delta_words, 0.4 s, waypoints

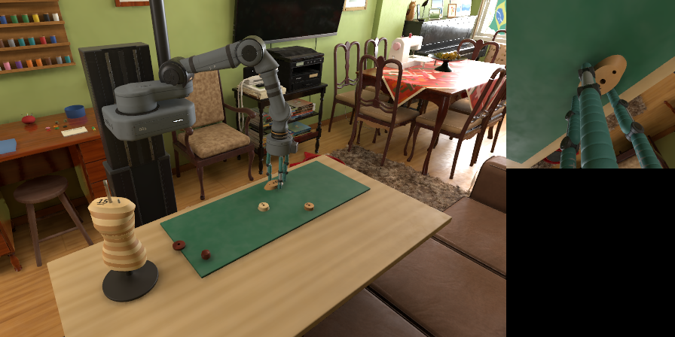R 98 703 1144, 0 100 0, -79 0 -61, 54. Base. Camera 1526, 0 49 87, 100 1 0

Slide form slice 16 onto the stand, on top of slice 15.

R right 0 close 10 B500500500
